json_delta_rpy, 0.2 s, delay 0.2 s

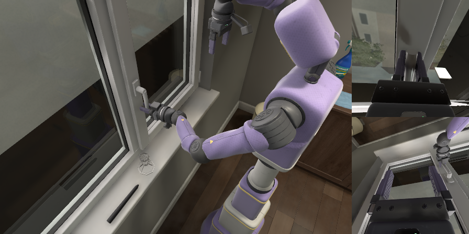R 326 -22 664, 0 0 -100, 0 100 0, 68. L 541 174 366, 97 19 -12, -20 98 -3, 18. Camera -49 617 1122, 44 -49 -75, -75 -66 -1

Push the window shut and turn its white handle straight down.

{"right": {"position": {"x": 0.0, "y": -0.5, "z": 0.0}}, "left": {"position": {"x": 0.1, "y": -0.2, "z": 0.0}, "grip": 0.00}}
